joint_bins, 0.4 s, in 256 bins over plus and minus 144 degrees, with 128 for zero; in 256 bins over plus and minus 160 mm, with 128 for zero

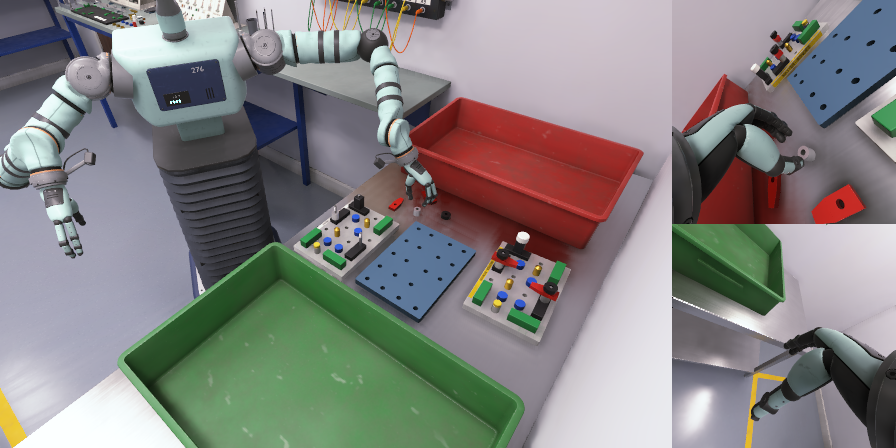R joints 37 55 -7 121 85 -117 77, 508 -291 193, 0 0 -100, 100 0 0, 81, tips 13 -10 103, 18 89 104, 3 90 105. L joints 53 91 -71 94 63 -51 94, 511 535 57, 0 0 -100, -80 -60 0, 32, tips 13 -17 104, 20 -62 106, 5 -62 105. Torso joints 202. Base. Camera 1290 37 783, -71 23 -67, 33 94 -3

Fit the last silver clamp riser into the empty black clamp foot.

128 128 128 128 128 128 128 255 128 128 128 128 128 128 128 128 128 127 126 128 126 126 129 129 100 128 128 128 128 128 128 128 128 128 128 128 128 128
